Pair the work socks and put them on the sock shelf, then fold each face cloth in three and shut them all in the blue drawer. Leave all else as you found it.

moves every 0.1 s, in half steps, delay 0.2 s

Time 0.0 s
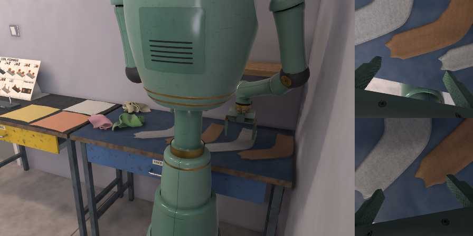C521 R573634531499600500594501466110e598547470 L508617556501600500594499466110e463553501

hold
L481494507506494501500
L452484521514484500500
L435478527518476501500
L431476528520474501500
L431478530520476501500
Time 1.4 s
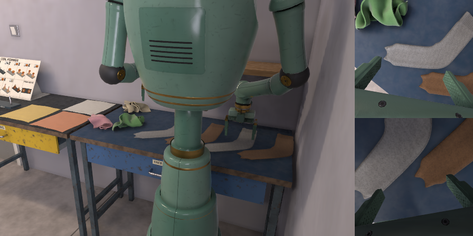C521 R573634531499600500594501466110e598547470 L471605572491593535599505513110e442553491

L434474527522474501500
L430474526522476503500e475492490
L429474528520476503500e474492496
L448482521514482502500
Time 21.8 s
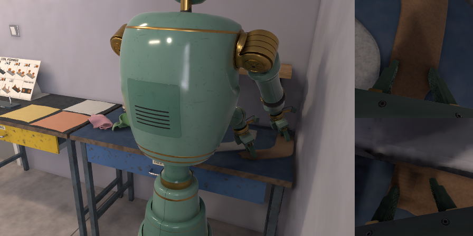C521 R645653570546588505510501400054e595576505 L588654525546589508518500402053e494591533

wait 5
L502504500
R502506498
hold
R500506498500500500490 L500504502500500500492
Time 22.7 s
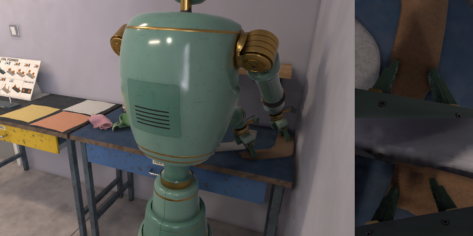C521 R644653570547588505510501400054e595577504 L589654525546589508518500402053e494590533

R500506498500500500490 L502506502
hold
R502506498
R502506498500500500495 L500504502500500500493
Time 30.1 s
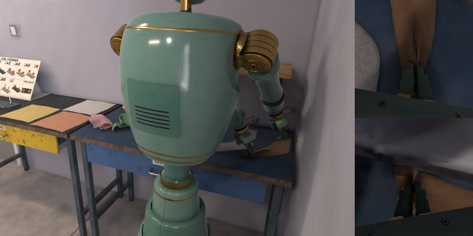C521 R645653570547588505510501401007e595576505 L589654525547588508517500402004e494591533

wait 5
R495490493 L494486501
R490474488 L488462502
R488462488500500500495 L486450500
R488460488 L486454498
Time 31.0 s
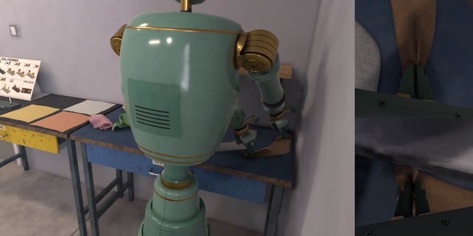C521 R644652570547588505510500401006e596578503 L588653526547588508518500402004e493591534

R493476491 L492472499
hold
L500500500
R500498500
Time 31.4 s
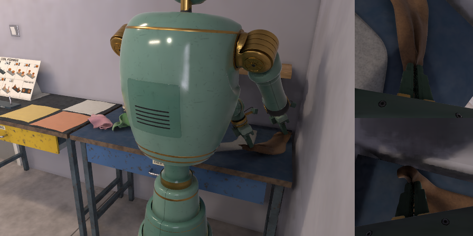C521 R642645568547588505510501401004e597583496 L586643526546588508517500402004e490592536

hold
hold
hold
R486486486508508501500 L480482501500506502500
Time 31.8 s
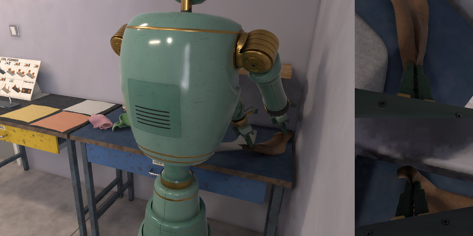C521 R642645568547588505510500401004e597583496 L586643526546588508518500402004e490592536

R472472472514514502500 L461464503499514504500
R468468467514514500500 L453460503499518506500
R472470468514516500500 L455462506501518506500e473496534
R472470468514516502500 L457462506501518506500
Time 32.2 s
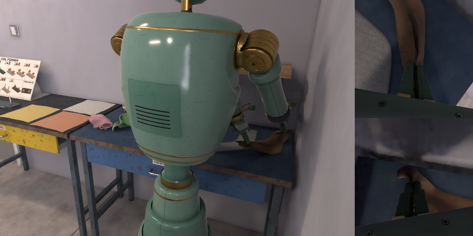C521 R638641564546588508504507400004e597587490 L581638526545589505511500401004e487593538

R472468468514516502500e484526459 L457462506499518506500
R472466468516518500500e483524463 L455462506499518506500
R472468468516516500500 L452462507501518506500
R470470467514516502500 L454462508501518506500
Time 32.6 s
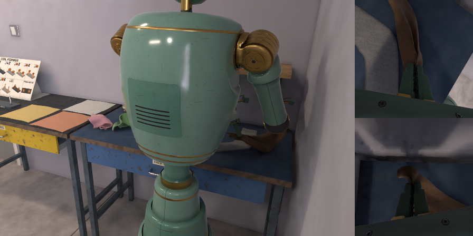C521 R632634557547588513492519402004e593594480 L571630527542591499498500400004e480592545

R468470467514516502500 L457462506499518506500
R471468465514516500500 L455460506499518506500
R472470468514516500500 L457462506501516506500
R483482479508510501500 L471478504501510504500
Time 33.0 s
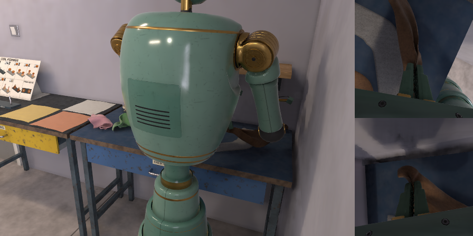C521 R626627550547586518480530407004e587599473 L561622529538592493484500401004e475590552

R495494493502504500500
L500498500
hold
hold
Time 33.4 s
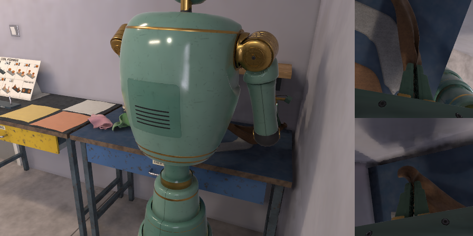C521 R623624547548586519475534410004e582602469 L556618530536593492479500402004e472588556

hold
hold
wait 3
B497500508
B491501525
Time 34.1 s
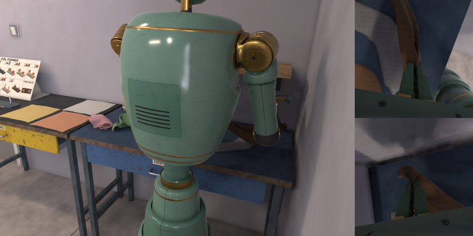C521 R623624547548586519475534410004e582602469 L556617530536593492479500402004e472588556

B486501540
B484501548
B484501547
B488501536
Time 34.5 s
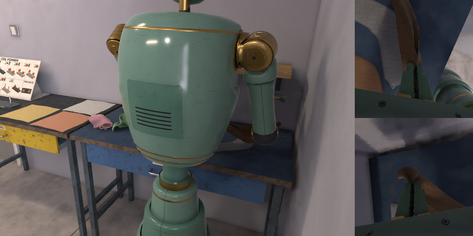C521 R616624552547586522481534408004e580602472 L550618530536593494485500401004e465588551

B494501518
B499504513
B501511526
B501518542
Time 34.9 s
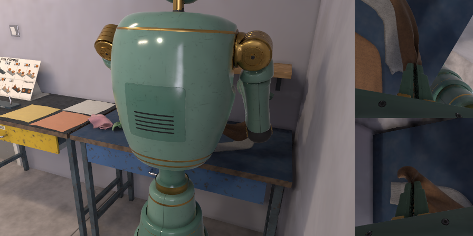C521 R604624559544585527491534407004e577602476 L541617531537593498496500400004e454588542

B501523552
B501524554
B501521549
B501515536
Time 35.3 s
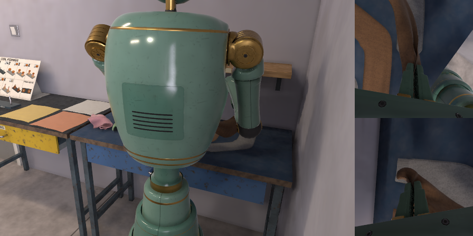C521 R585624573541586532502534406004e568602487 L526617538536593502507500400004e438588539

B501507519
hold
hold
hold
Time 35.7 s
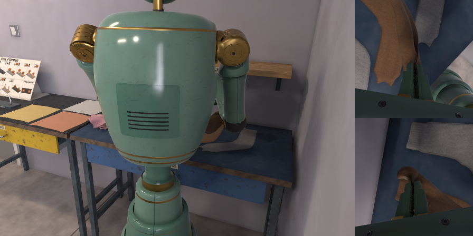C521 R566624584537585536512534407004e559602497 L511617543536593506518500402004e424588534

hold
hold
hold
hold
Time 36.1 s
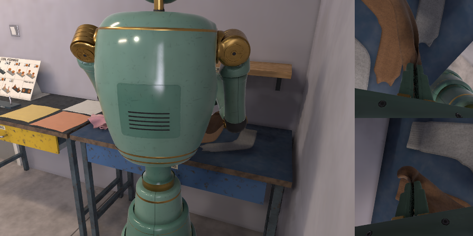C521 R566624585537586536512534407004e559602497 L512617543536593506518500402004e424588534

hold
hold
hold
hold
hold
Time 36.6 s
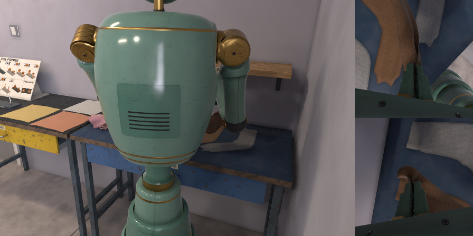C521 R567624584537586536512534407004e559602497 L512617543536593506518500402004e424588534

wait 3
R506516503 L500528498
R511534508 L503556496
R511540510 L501568496
R508538513 L498566500
R496536528495498505500 L488554516500500502500
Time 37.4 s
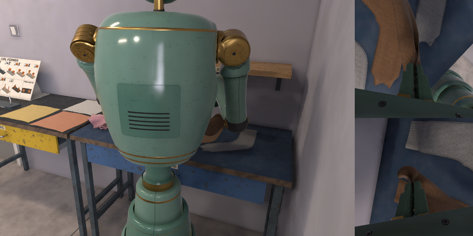C521 R567627585537586536512534407004e561601497 L512622543536593506518499402004e424590532

R482536544488498510500 L475544533499502506500
R476534551484498512500e486476567 L470540542499502508500
R477532549484498512500e488472567 L470538542499500508500
R476530543486498512500e483470562 L475534535499500508500
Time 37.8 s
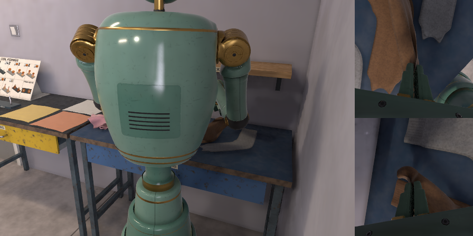C521 R567637592534589532511530405004e561599503 L510636546534594506517500402004e421592529

R475528535486498510500e482468556 L478530527499500506500
R475526533486500510500 L478528525499500506500
R478524529486500510500 L480526523499500506500
R482520512485498508500 L490522517
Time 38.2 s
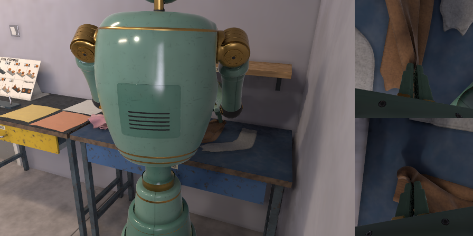C521 R562644601526594521510519402004e557592517 L504644554529596504517499401004e419591530

R491518495485498508500 L499518508
R494516487485500508500 L502518502
R494514487485500506500 L504516503
R495510493490500503500 L502510502
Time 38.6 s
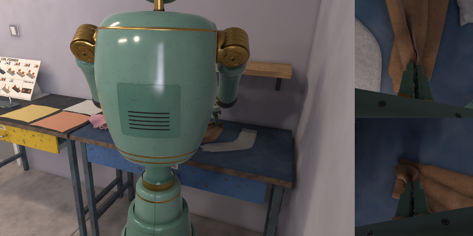C521 R558649605520597511510509401004e554586527 L502649558526596504517499401004e420591531

hold
hold
R500498498
hold
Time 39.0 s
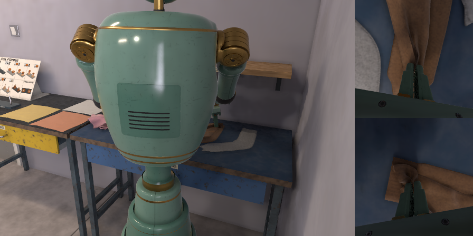C521 R557652603517599502509501400004e552583530 L502652558526596504517499401004e421591530

hold
R501500494 L504502499
R503502490 L508504497
R506504489 L509504495
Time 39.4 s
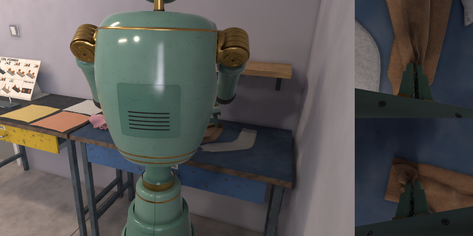C521 R557652603517599503509501400004e552583530 L502652558526596504517499401004e421591530

R506504489 L509504495
hold
L502502498
hold
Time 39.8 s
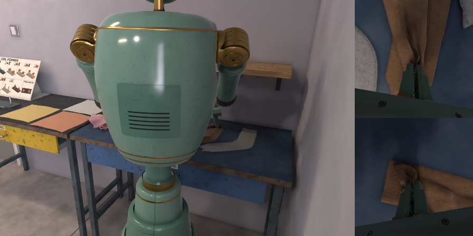C521 R558652601517599503509501400004e553585528 L504653558526596504517499401004e423591530

hold
R500500498500500500515 L500500498500500502514
R500502498500500500511 L500500498500500502511
hold
hold
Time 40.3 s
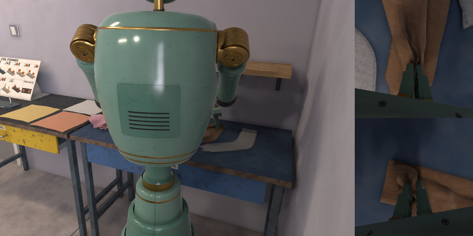C521 R558652600517599503509501400019e553585527 L504653557526597504517499401004e423591530

hold
hold
L500500500
hold
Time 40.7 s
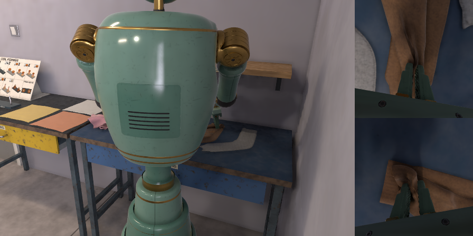C521 R558653600517599503509501400015e553585527 L504653557525597504517499401015e423591530

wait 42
R500500500500500500510 L500500500500500500510
hold
hold
hold
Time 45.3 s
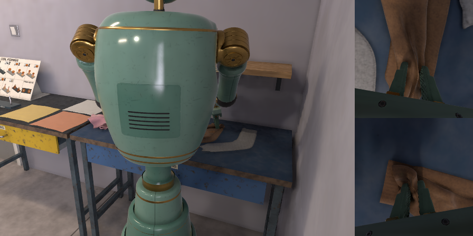C521 R558653601517599503509501400024e553585528 L504653557525597504517499401025e423591530

R500498500500500500511 L498500498500500500510
R500500498
R500500498500500500510 L500500500500500500511
L500500500
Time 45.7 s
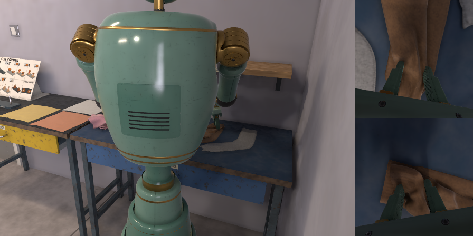C521 R558653601517599503509501400036e553585528 L504653557525597504517499401035e423591530

R500500500500500500511 L500500500500500500510
hold
R500500500
L498500500
